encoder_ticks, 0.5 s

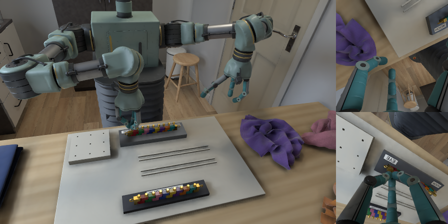R joints 92 20 -81 111 -127 121 141, 422 -35 83, 0 0 -100, 1 100 0, 0, tips 0 -7 147, 6 4 148, -7 4 147. L joints 116 61 -98 110 -116 123 -84, 427 335 162, 0 0 -100, -1 -100 0, 86, tips 0 111 126, 18 -10 146, -18 -10 147. Torso joints 239. Base. Camera 987 -84 584, -75 24 -62, 26 96 6
3093,2273,1122,3307,606,3425,3647,0,0,-7,147,6,4,148,-7,4,147,3363,2746,934,3304,727,3448,1095,86,0,111,126,18,-10,146,-18,-10,147,239,0,0,2048

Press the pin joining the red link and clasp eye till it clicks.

3068,2276,1110,3313,587,3408,3656,0,0,0,144,-3,-1,142,2,-1,143,3362,2745,933,3302,727,3448,1094,86,0,113,125,19,-10,147,-19,-10,147,239,0,0,2048
